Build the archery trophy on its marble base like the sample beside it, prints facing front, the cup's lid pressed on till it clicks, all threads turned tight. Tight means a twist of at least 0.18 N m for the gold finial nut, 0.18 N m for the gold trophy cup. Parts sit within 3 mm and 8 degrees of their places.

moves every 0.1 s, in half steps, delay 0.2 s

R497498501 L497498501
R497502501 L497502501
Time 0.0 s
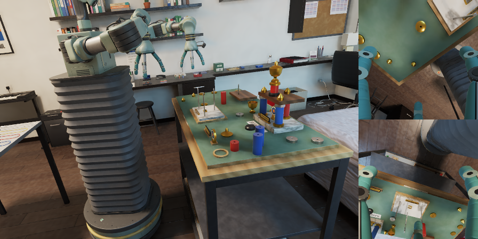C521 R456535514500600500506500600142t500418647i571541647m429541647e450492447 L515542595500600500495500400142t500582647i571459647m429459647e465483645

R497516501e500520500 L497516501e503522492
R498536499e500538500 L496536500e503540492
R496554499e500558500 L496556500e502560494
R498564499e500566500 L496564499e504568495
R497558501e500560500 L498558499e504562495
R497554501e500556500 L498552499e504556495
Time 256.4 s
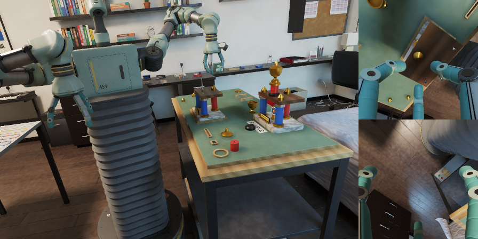C521 R403554418500600500594500533142t500418647i571541647m429541647e338510397 L539543537500600500465500406048t500532647i528484647m472484646e496469591

L497498501498500499500
hold
hold
L497496501500500500500
B501499503
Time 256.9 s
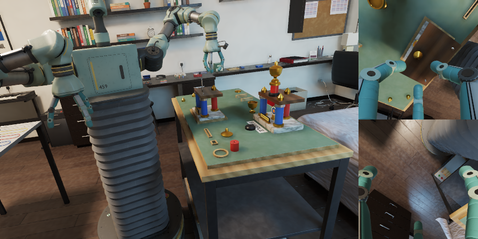C521 R403554418500600500594500533142t500418647i571541647m429541647e338510397 L539543536500600500465500406049t500532647i528484647m472484646e496470591

B503495512
L497498501 B505490525
B508484539
B512480552
B515476563
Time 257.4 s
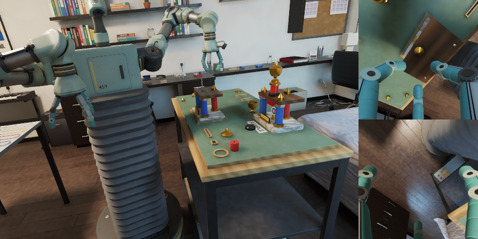C521 R407553415500600500592500539142t500418647i571541647m429541647e342510391 L535543542500600500471500404049t500532647i528484647m472484646e489469593

B517473571
B518470577
B519469581
B519468583
B519469581
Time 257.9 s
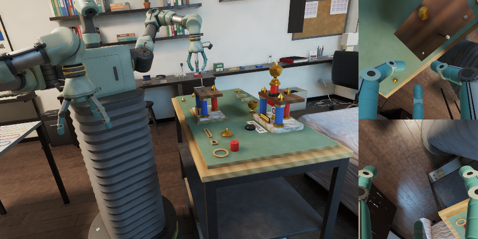C521 R422554404500600500580500560142t500418647i571541647m429541647e366510365 L515543559500600500495500400049t500532647i528484647m472484646e458469598

B518470577
B517473571
B514476562
B512481551
B509485538
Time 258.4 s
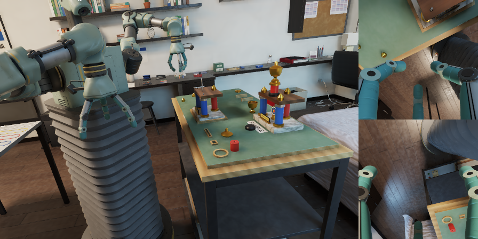C521 R439554397500600500562500579142t500418647i571541647m429541647e396510346 L490542570500600500521500402049t500532647i528484647m472484646e424469594

B506491525
hold
hold
hold
hold
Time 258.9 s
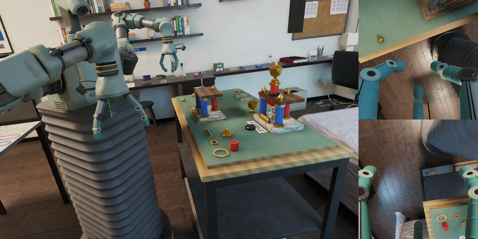C521 R445554396500600500555500583142t500418647i571541647m429541647e406510341 L482543573500600500529500404049t500532647i528484647m472484646e415469591

hold
hold
L500512511500488500500e506520513
L505528527500474500500e509542529
L512550547500456500500e514570543
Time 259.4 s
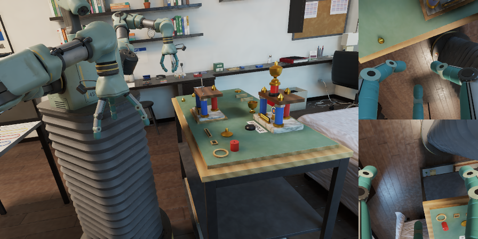C521 R445554397500600500555500583142t500418647i571541647m429541647e406510342 L482543574500600500529500404049t500532647i528484647m472484646e415470592

L518564560500444500500e520574544
L521576570500434500500e522568538
L522582572500428500500e523558530
L522584574501426498500e525552524
L522584574503426499500e528554523
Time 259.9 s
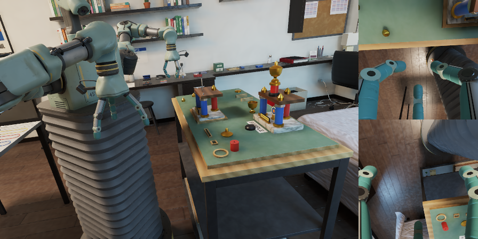C521 R445553397500600500555500583142t500418647i571541647m429541647e406510341 L486555584500600499560500420049t500532647i528484647m472484646e418481598

L522582574503426499500e531550520
L524582575502426501500e536544518
L524584575500428500500
L522582574501430498500
L519574569503436499500
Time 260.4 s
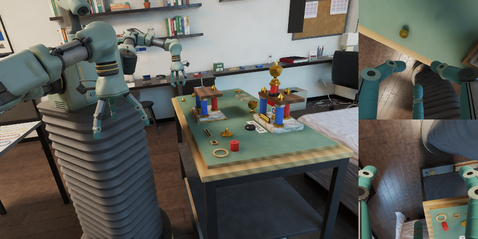C521 R445554397500600500555500583142t500418647i571541647m429541647e406510341 L492575601500600500595500467049t500532647i528484647m472484646e425494604

L517564559503442499500
L512550547502454501500
L508538535501464498500
L503520520501478498500
hold
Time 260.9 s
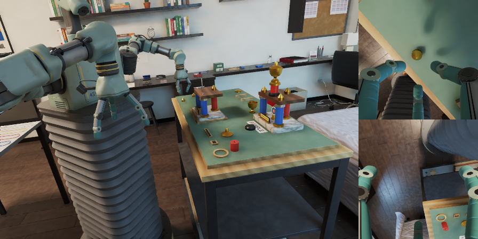C521 R445553397500600500555500583142t500418647i571541647m429541647e405510341 L496588613500600500600500505049t500532647i528484647m472484646e430502606

hold
hold
hold
L498498499e514482497
Le524464492
Le535446487
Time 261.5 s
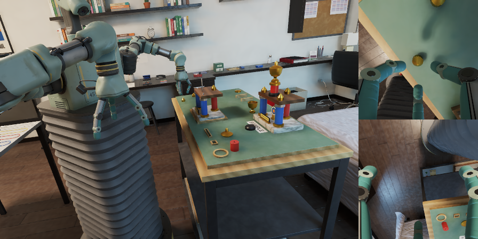C521 R445554397500600500555500583142t500418647i571541647m429541647e405510341 L496590615500600500599499512049t500532647i528484647m472484646e431503606

Le538444484
L498496499500500500500e541442481
Le544444478
Le545448476
Le545452476
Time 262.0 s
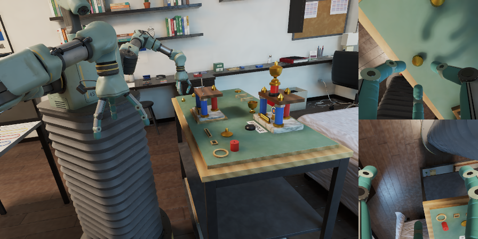C521 R445554397500600500555500583142t500418647i571541647m429541647e405510341 L496590615500600500599500511049t500532647i528484647m472484646e439491603

Le546456474
Le548458473
Le549462471
Le549466471
Le546470472
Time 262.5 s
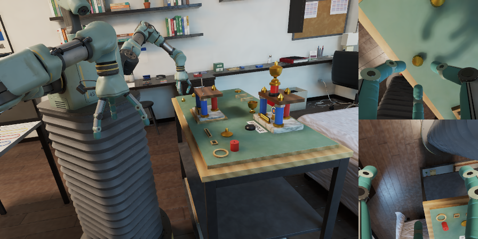C521 R445554397500600500555500583142t500418647i571541647m429541647e405510341 L496590615500600500599500511049t500532647i528484647m472484646e448482597

hold
hold
Le510496495
hold
hold
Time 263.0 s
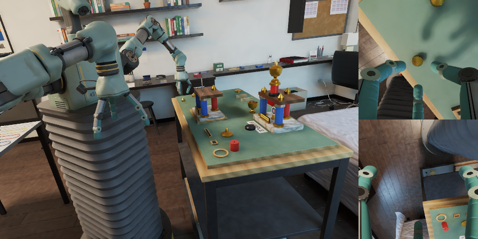C521 R446554397500600500555500583142t500418647i571541647m429541647e405510341 L496590615500600500599500512049t500532647i528484647m472484646e454478594

hold
L498512499t500498500i497502500m502501500
L497528501t500495500i495503500m504502500
L497544501
L497550501t500495500i495503500m504502500
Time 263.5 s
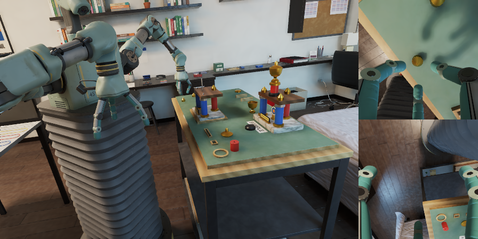C521 R445554397500600500555500583142t500418647i571541647m429541647e405510341 L496591615500600500599500512047t500531647i527484647m473484646e456479594

L498548499t500495500i495503500m504503500
L498540499t500495500i495503500
L496528500t500495500i495503500m504503500
L496518500t500495500i495503500m504502500
L496508499t500495500i495503500m504502500
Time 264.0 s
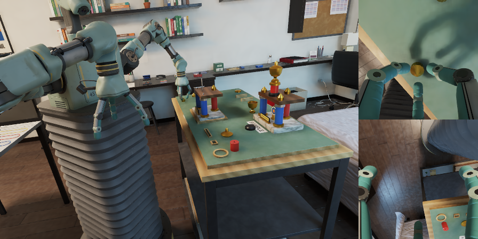C521 R446554397500600500555500583142t500418647i571541647m429541647e405510341 L496601615500600500599500512032t500523647i520489647m478487646e459486596

Lt500495500i495503500m504502500
Lt500495500i499501499m504502500
L498498499t500498499i495503498m503502499
Lt500494496i489506494m509505495
Lt500493496i487507493m511507494
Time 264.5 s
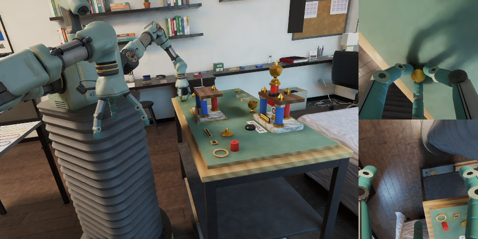C521 R445554397500600500555500583142t500418647i571541647m429541647e405510341 L496603615500600500599500512023t500518647i516491647m482489647e460487596

hold
Li489506494m510505495
Li490506495
hold
hold
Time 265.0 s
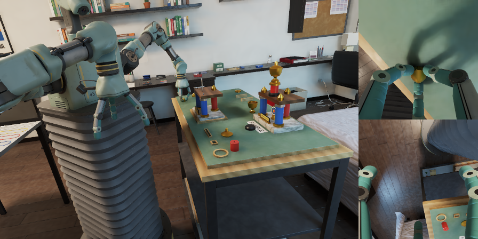C521 R445554397500600500555500583142t500418647i571541647m429541647e405510341 L496603615500600500599500512021t500518646i515492646m482490646e460487596

hold
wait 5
L497474497
L499450491500494500500
L509428465500478500500
L519418437500458500500
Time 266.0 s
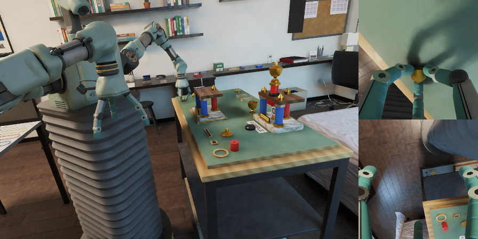C521 R446554397500600500555500583142t500418647i571541647m429541647e405510341 L496602615500600500599500512021t500518646i515492646m482490646e459485595

L528418408500440500500
L532420395500430500500t500491496i488506494m511506495
L535424387498426499500t500490495i486506493m513507494
L535424387498424499500t500489495i485507492m514508493
L535424387499424497500
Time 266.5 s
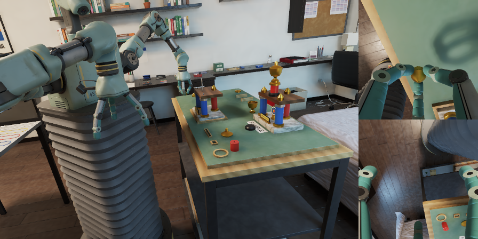C521 R445554397500600500555500583142t500418647i571541647m429541647e405510341 L501586600500600501589500545021t500518646i515492646m482490646e464468583

L533424388498424499500i485508492
L533426387498424499500
L533428387498424499500
L534434391500428500500e520450405
L532440397500430500500e501464439
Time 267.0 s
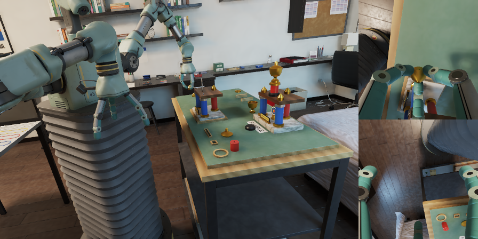C521 R445554397500600500555500583142t500418647i571541647m429541647e406510341 L509571576500600501553500585020t500517646i514492646m482490646e471452563

L529450404498436499500e490480475
L526458412499438497500e489490496
L520482433499452497500m515507492e502504505
L511508457498468499500t500490496i486508493m514507493e515516512
L506520479t500491496i488507494m513506494e520520514
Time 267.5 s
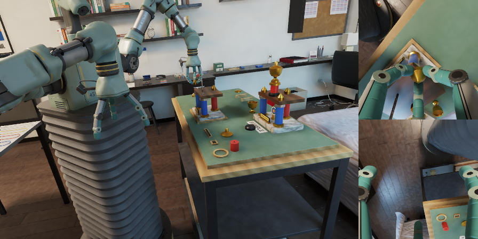C521 R445553397500600500555500583142t500418647i571541647m429541647e406510342 L516560555500600501507499600020t500517646i514492646m482490646e470447555

L501516492t500493497i490505495m510505495e514514509
Le507506505
hold
hold
hold
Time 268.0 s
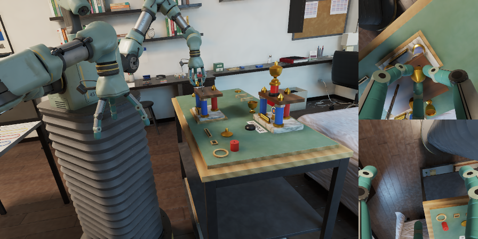C521 R446554397500600500555500583142t500418647i571541647m429541647e406510342 L517563551500600500498500600021t500518646i515491647m482490646e472450557

hold
L497500501e505504504
L497502503e503508510
L497504503e503510514
L497504503e503512514
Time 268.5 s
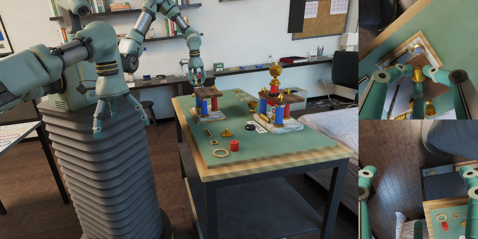C521 R446553397500600500555500583142t500418647i571541647m429541647e406510342 L517563552500600500497500600021t500518646i515491647m482490646e472450558

L497506501e503512514
L497506501e506512513
L496508499e508514514
L496508499e508512514
L496508500e508514514
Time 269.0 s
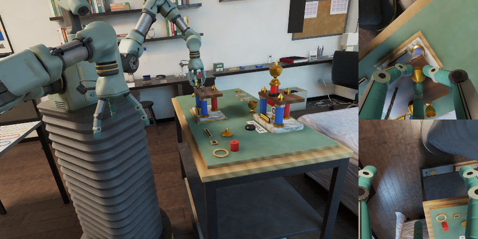C521 R445553397500600500555500583142t500418647i571541647m429541647e406510342 L517565552500600500498500600021t500518646i515491647m482490646e472452561

L496508500e506512513
Le505510508
Li490505495m512506495
L496496500t500492497i488506495m514506494
Li488506494
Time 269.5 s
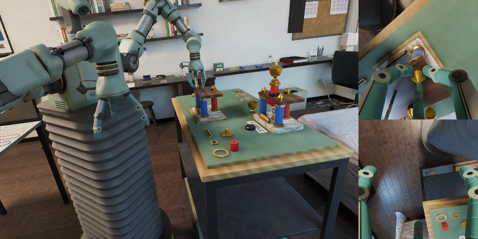C521 R445554397500600500555500583142t500418647i571541647m429541647e406510342 L517567552500600500498500600021t500517646i514492646m482490646e472454564

Lt500492496
Lm514507493
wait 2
L496496500500510500500t500489495i484508491m519510490
L496498500500542500500t500485493i480511488m522512487
L497498501500576500500m523512487
L497498501501602498500
L499500502501610498500t500487494i483510490m522510489
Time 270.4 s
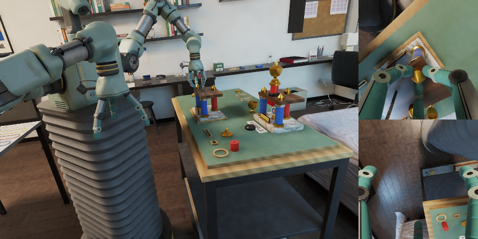C521 R446554397500600500555500583142t500418647i571541647m429541647e406510342 L517567552500600500509500600020t500517645i513491646m481490646e471455566

L499500502502612501500t499488495i484509491m520509490
L499498502502612501500t499487494i483509490m522510489
L500498500502612501500t499485493i481510489m524511487
L500500500500612500500i481510488
L500500500500612500500
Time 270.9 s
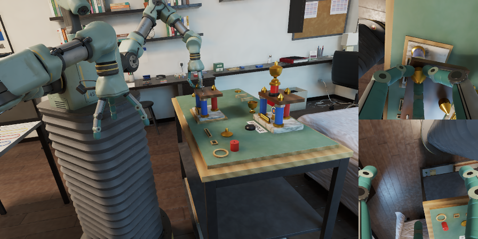C521 R445554397500600500555500583142t500418647i571541647m429541647e406510341 L518567553500600501577500564020t500517646i513492646m482490646e469460573

L500498500500612500500m523511487
L499498497500612500500
L499498497500612500500
L499498497500612500500
L499498497500612500500
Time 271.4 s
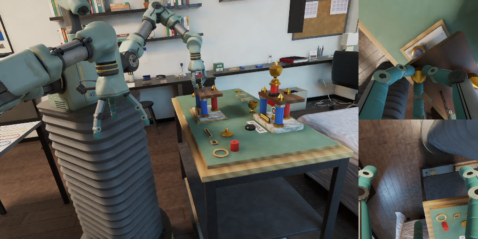C521 R445554397500600500555500583142t500418647i571541647m429541647e406510342 L518567552500600500599500488019t500516646i513492646m482490646e468464578

L497498497502612501500
L497498497502612501500
L497498497502612501500
L497500497500612500500
L495500496500612500500
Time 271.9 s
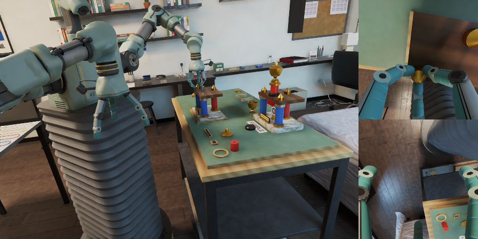C521 R445554397500600500555500583142t500418647i571541647m429541647e406510341 L519567552500600501560500420019t500516646i513492646m482490646e468467580

L495498496500612500500
L495498496500612500500
L495498496499612502500
L494498498500612500500t499486492i480509488
L494498498502612501500
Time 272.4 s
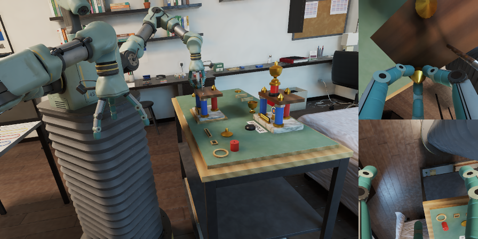C521 R445554397500600500555500583142t500418647i571541647m429541647e406510341 L519567551500600500484500401019t500516646i514492646m482489646e468470583

L494498498500612500500
L494498498502612501500
L494498500500612500500t499488494i482508490m520511489
L494498500500612500500t499489495i482508491
L494498500500596500500t499492497i486506494m516508492
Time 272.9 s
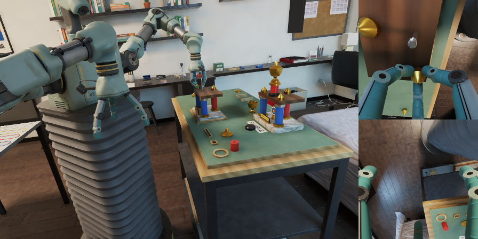C521 R445554397500600500555500583142t500418647i571541647m429541647e406510341 L518567551500600500417500444019t500516645i514491646m482489646e467471584

L496498500500562500500t499492496
Lt499489495i484507492m520510489
Lt499487494i482508490m522511488
Lt499486493i480509488m524512486
Lt499486493
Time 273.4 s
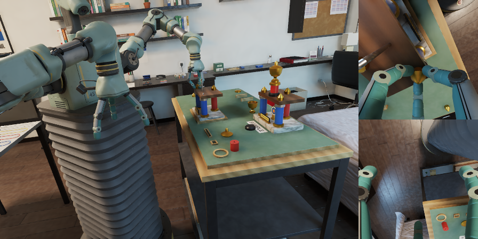C521 R445554397500600500555500583142t500418647i571541647m429541647e406510341 L518567551500600500400500492020t500516646i514491646m482489646e467472585

Lt499489494i484507491m520510489
Lt500496498i494503497m508504497
Lt500501500i501500500m499500500
Lt500502500i502499500m498499500
Lt500503500i502498500m497498500
Lt500504500i503498500m497498500
Li503498500
Lt500503500i505497500m499500500
L496494499t500503500i504498500m501501500
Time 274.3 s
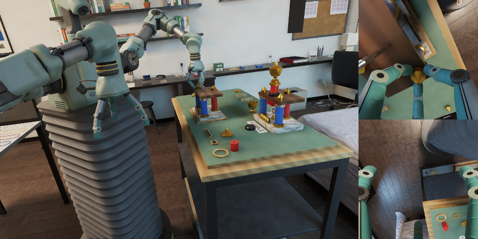C521 R446554397500600500555500583142t500418647i571541647m429541647e406510342 L518567551500600500400500492028t500521646i517489646m478487646e467472585

L497488501
L497482503500496500500t500502501
L498484506500460500500
L497488503500418500500
L497494501500382500500
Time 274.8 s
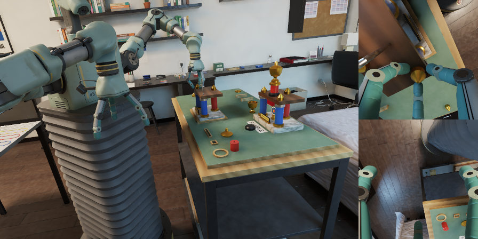C521 R445554397500600500555500583142t500418647i571541647m429541647e406510341 L518566551500600500400500491033t500524646i521487646m479488646e466471584

L498496499500368500500
L498498499500364500500
L498498499501362498500
L496498499501362498500
L496496499501362498500
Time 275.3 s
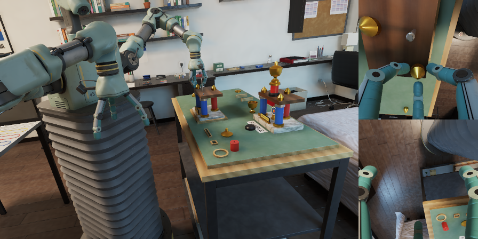C521 R445554397500600500555500583142t500418647i571541647m429541647e406510341 L518565552500600500441500420033t500525647i521487646m479488646e466469583

L496496499500362500500
L498496499498362499500
L500498500499362497500
L497498501501364498500e509482480
L497496501500364500500
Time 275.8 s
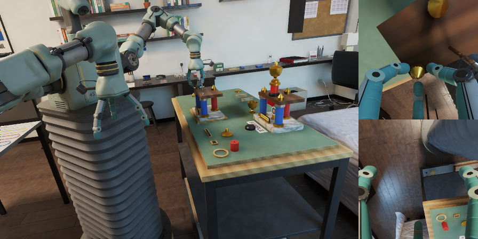C521 R445554397500600500555500583142t500418647i571541647m429541647e406510341 L518565552500600500535500406033t500525647i521487646m479488646e467467581

L496496500500364500500
L498496499500362500500
L496498500501362498500
L497496501501362498500
L496496500501362498500
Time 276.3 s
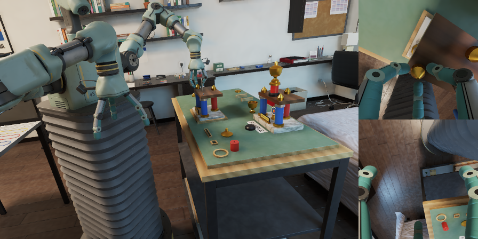C521 R445554397500600500555500583142t500418647i571541647m429541647e406510341 L518565552500600500595500468033t500525647i521487646m479488646e468464578

L496496500498362499500e513476464
L497496501498362499500
L497498501498364499500
L498496499501364498500e512486474
L496498499501364498500e505498491
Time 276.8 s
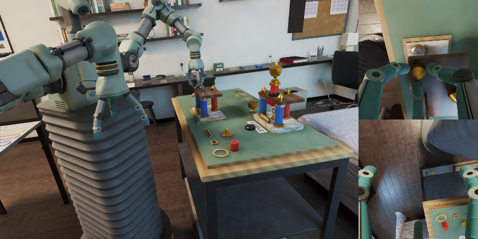C521 R445554397500600500555500583142t500418647i571541647m429541647e406510341 L518565552500600500572500570033t500525647i521487646m479488646e470457570

L496498499500362500500e503500497
L496498500498362499500e504502500
L496496500500362500500
L496496500500364500500e512484473
L496498499500368500500
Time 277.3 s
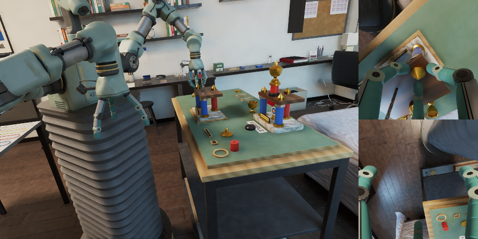C521 R445553397500600500555500583142t500418647i571541647m429541647e406510342 L518565552500600500481500598033t500525647i521487646m479488646e470456568

L496504499501402498500
L496510499
L496514500
L496516500498496499500
L497510501
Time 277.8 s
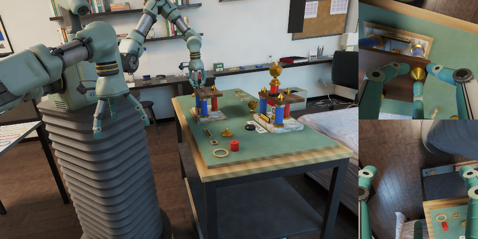C521 R445554397500600500555500583142t500418647i571541647m429541647e406510341 L518566552500600501422500562033t500525647i521487646m479488646e473453562

hold
L498502499500500500500t500501500
hold
Li501501501
hold
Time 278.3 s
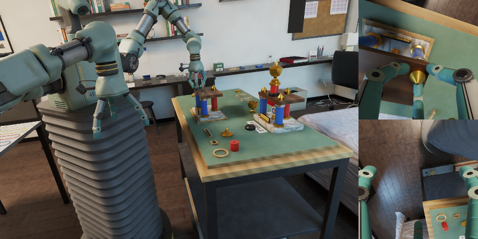C521 R445553397500600500555500583142t500418647i571541647m429541647e406510342 L518568552500600500420500560033t500525646i521487646m479488646e474454562

L497500501i501500501
L497496501
L497492501
Li502499501
hold
Li500499500
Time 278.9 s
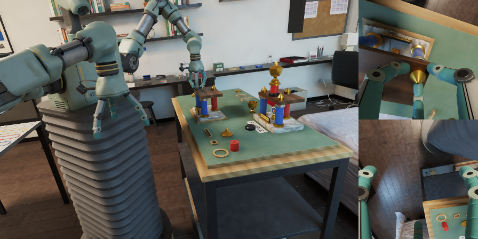C521 R446554397500600500555500583142t500418647i571541647m429541647e406510342 L518567552500600500420500560034t500525646i522488647m479488646e474454562

L498496499i499500499
hold
Lt500497501i497502500m502501501
Lt500496500i496502500m503502500
Lt500495500m504502500
Lt500494500i496503500m505502500
Lt500495500i496503500m504502500
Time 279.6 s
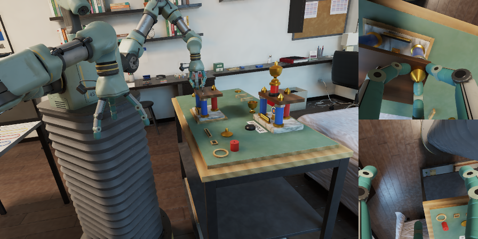C521 R445554397500600500555500583142t500418647i571541647m429541647e406510342 L518567552500600500420500560028t500522647i519489646m481489646e474454562

Lt500495500i499501500m504502500
Lt500497499i497502499m503502499
Lt500491495i489507494m511506494
Lt500487493i483510491m516509491
hold
Li485509492
Lm514508492
